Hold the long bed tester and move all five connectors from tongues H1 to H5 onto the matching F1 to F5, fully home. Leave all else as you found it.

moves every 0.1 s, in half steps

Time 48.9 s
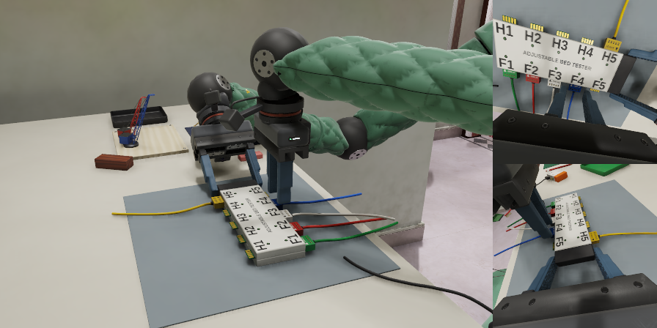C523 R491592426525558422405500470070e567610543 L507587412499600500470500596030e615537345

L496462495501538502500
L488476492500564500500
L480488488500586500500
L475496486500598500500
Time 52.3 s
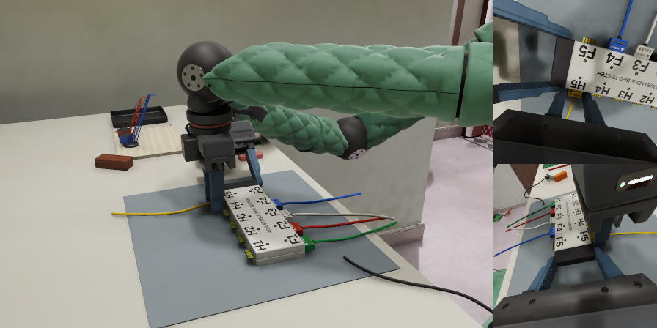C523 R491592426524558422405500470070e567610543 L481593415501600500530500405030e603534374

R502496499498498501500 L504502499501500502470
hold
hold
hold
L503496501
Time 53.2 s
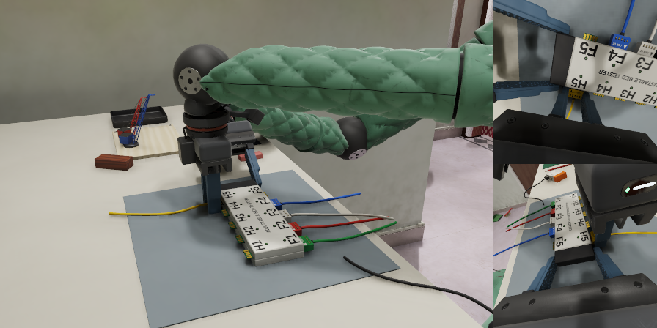C523 R490592426524558422405500470070e567609543 L479594414500600500530500405023e602534377

L481492490
R504496500 L490484491
L500464485
L509444479500498500500
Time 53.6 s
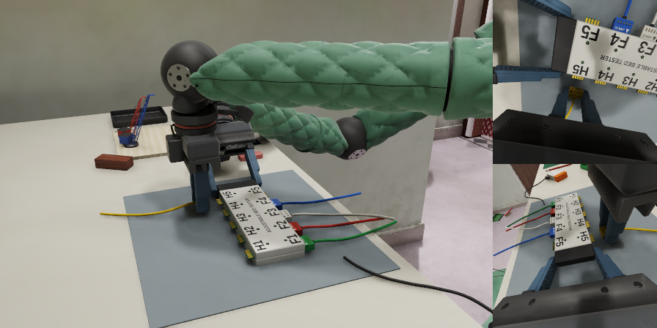C523 R490592426525558422405500470070e567609542 L476591412500600500530500405023e601532381

L518426475500484500500
R504496499 L525422477500466500500
R504496499 L533422480500440500500
L542434487502420499500
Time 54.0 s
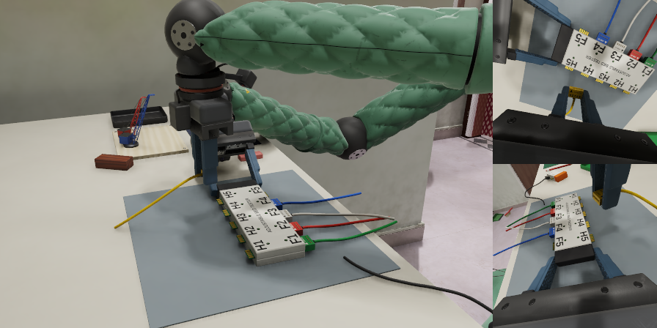C523 R490592426525558422405500470070e567609543 L480576407500600500552500415023e603524372

L549456498500410500500
L552478507500406500500e509510468
L553492513502404499500
R503496501 L551496514502406499500
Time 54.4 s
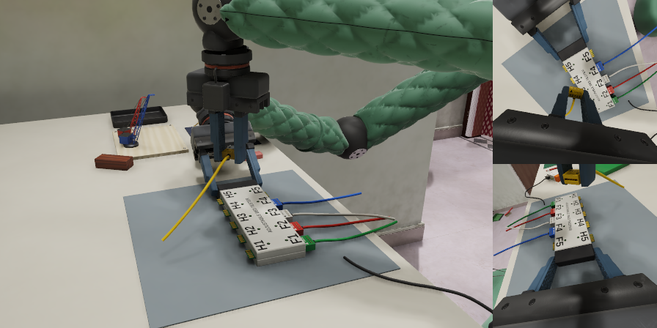C523 R491592426525558422405500470070e567609543 L490570408499600500594501465023e608523359

L553498515502404499500
L553498515500404500500
L554496517500402500500
R504496499 L553496515500402500500
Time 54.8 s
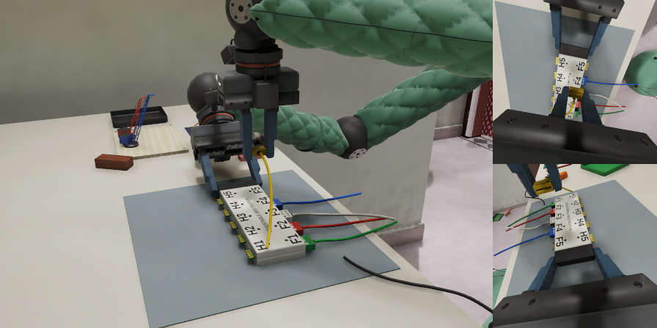C523 R491592426525558422405500470070e567609543 L501570411499600499594501535023e612524350

L552496516502402499500
L548498513503400501500
L542498513501400502500
L529502514500398500500
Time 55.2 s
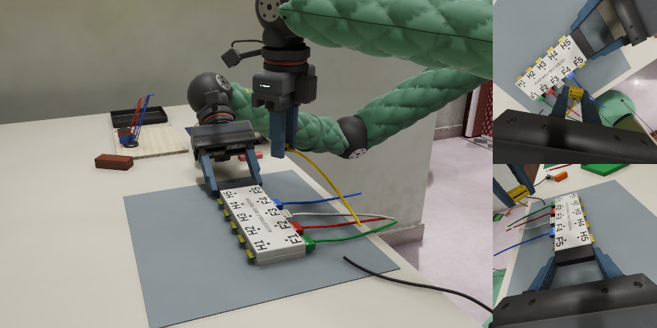C523 R491592426525558422405500470070e567609543 L510570414498600500547501588023e616525343

L515510522502398499500
R503496501 L502528527502406499500
L494552528500426500500
L489568526500448500500
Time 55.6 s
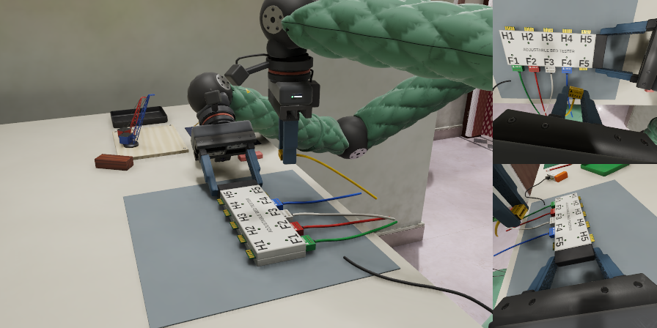C523 R491592426525558422405500470070e567609543 L511577420499600500483500599023e614529346

R502496499 L488570520501474502500
L493566516501488502500
L497554508
L498534501
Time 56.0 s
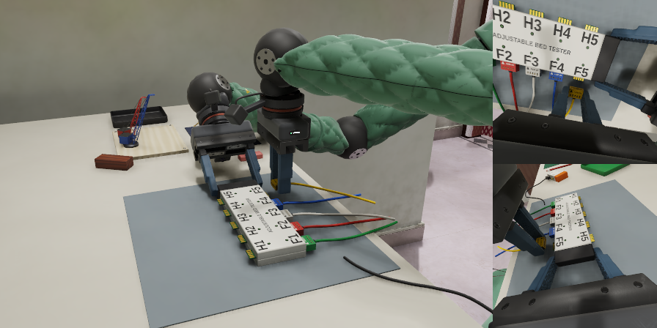C523 R491592426525558422405500470070e567609543 L509591423499600499470500595023e613536349

L499516498
L499506498
L497500497
L497498497
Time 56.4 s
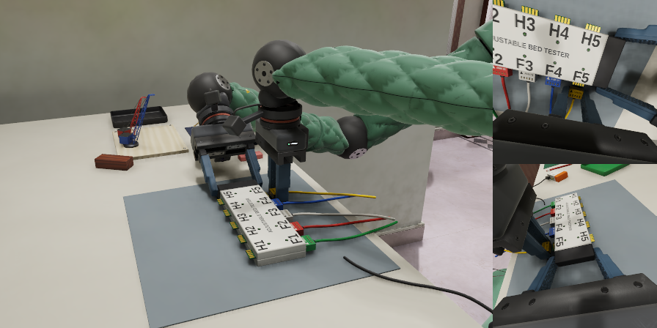C523 R491592426525558422405500470070e567609543 L508594423499600500471500596023e613538350

hold
hold
L502496499
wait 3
L502496499500498500500
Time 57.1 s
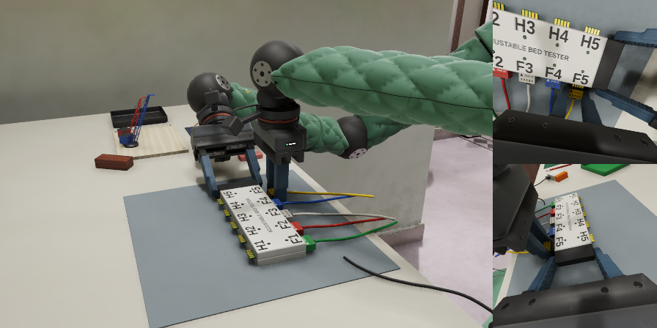C523 R491592426525558422405500470070e567609543 L507594422499600500470500596023e613538350

L503496501500496500500
L501496502
L500496500500498500500
L499496498
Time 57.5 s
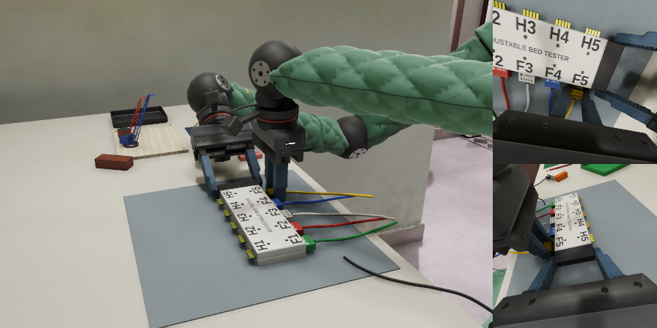C523 R491592426525558422405500470070e567609543 L507594422499600500468500595023e612537351

L497496497
R504496500 L493496499
R507496501500498500500 L492498497
R509496501500496500500 L490498496
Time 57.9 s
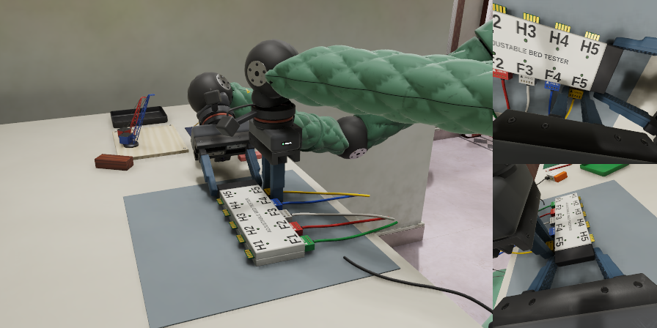C523 R490592426524558422405500470070e567609543 L505594422500600500468500595023e612537352

R511496500500494500500 L490498496
R513496501 L491498495
R512496502499494498500
hold
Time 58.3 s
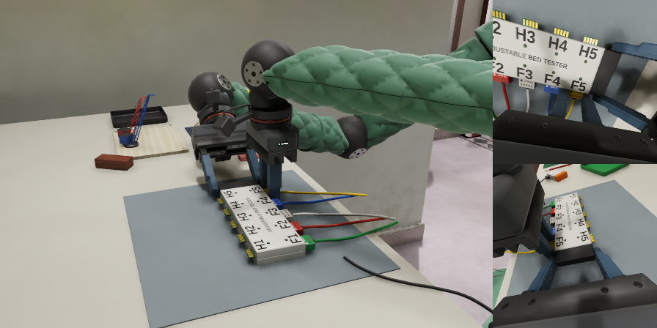C523 R491592426524558422405499470070e567609543 L504594422500600500469500595023e611537353

R508496499 L499498496
R506496500499496498500 L501498497
R504496499499498498500
R501496497500500500500 L504498499
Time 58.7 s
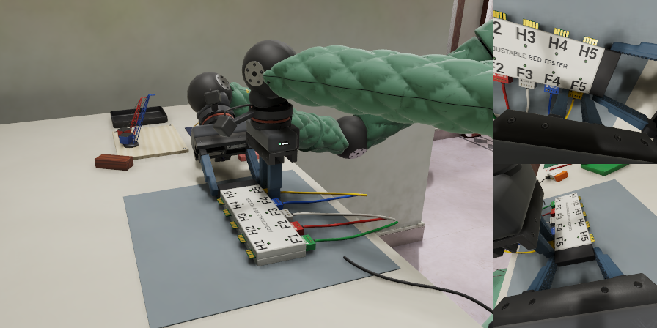C523 R491592426525558422405500470070e567609543 L504594422499600500468500595023e611537352

hold
hold
L504498500500500500510
L504498500500500500507
hold
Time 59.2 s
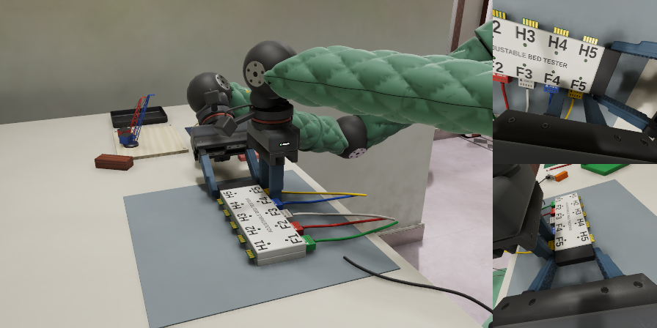C523 R491592426525558422405500469070e567609543 L505594422499600499468500595033e612537352

hold
L502494499
L502488499
L502480499
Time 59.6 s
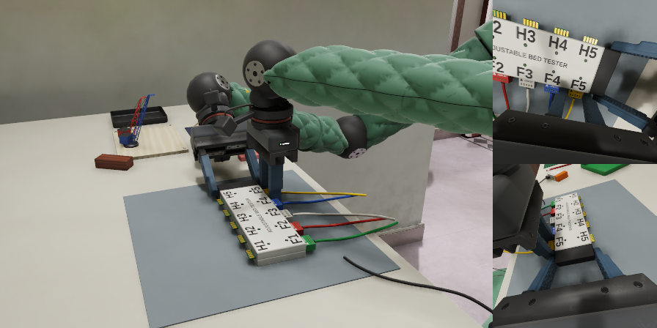C523 R491592426525558422405500469070e567609543 L504594422499600499468500595030e611537352

L504464499e493500514
L504450500501500502500
R502496499 L512436497501500508500
R497496499 L522428491500500515500
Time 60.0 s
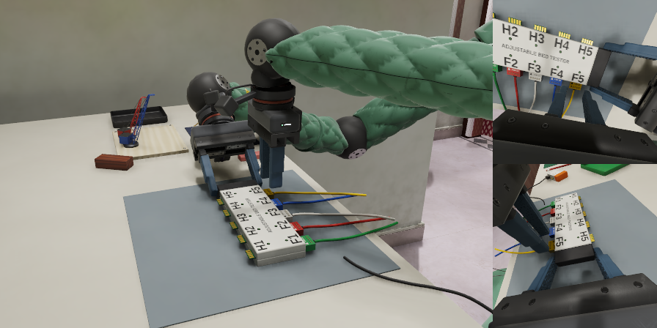C523 R491592426525558422405500469070e567609543 L505586422498600500468500595030e612533350

R488496498 L538424483500500528500
R475496497 L553424477501500536539
R462496496498500501500 L564432470503500540500
R452496498e479480459 L566438471503500544500
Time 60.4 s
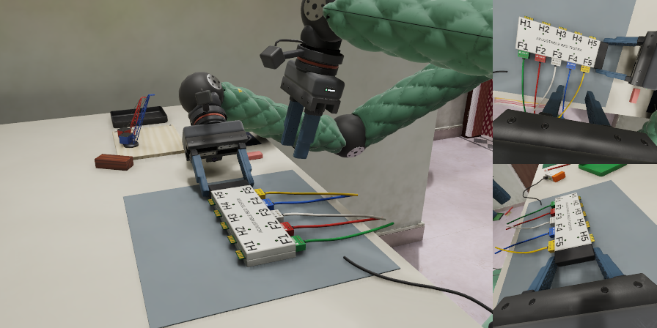C523 R487592426525558423405500469070e565607541 L515569417473596500470491595052e623527332

R500500500500500500500 L491508506500500494500
hold
L473522524
R505498496 L503498492
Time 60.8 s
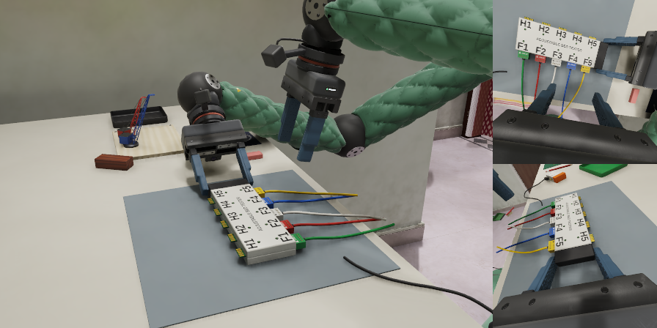C523 R487592426526558423405500469070e565607541 L513571418476597500469492595069e622527335

R502498495 L505498496
R500498496
hold
hold
